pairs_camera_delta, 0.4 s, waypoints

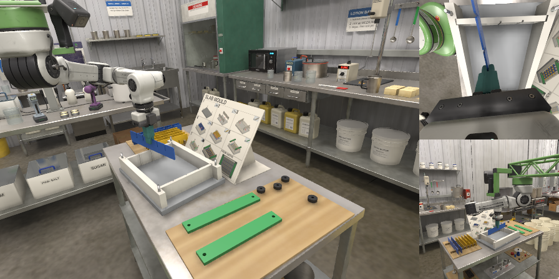R -235 3 949, 5 91 41, 67 -34 66, 2. Base. Camera 526, -7 -92 -39

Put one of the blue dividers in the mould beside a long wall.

position x=+12 y=+20 z=-49 rotation rx=+0.8 ry=+7.9 rz=+3.8 grip=-2 | base forward=+0 left=+0 turn_left=+0.0
